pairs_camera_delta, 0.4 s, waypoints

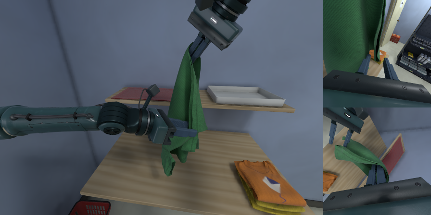R 83 -141 361, -40 52 76, -68 -72 14, 3. L 78 62 371, 91 18 38, 29 39 -87, 37. Base. Head 8 24. Camera 1376, 0 -91 -41

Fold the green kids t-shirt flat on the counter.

R: position x=+0 y=+0 z=+0 rotation rx=+0.0 ry=+0.0 rz=+0.1 grip=-1 | L: position x=+8 y=+3 z=+6 rotation rx=+0.0 ry=+0.0 rz=+0.0 | base forward=+0 left=+0 turn_left=+0.0 | head pan=+0.0 tilt=+0.1
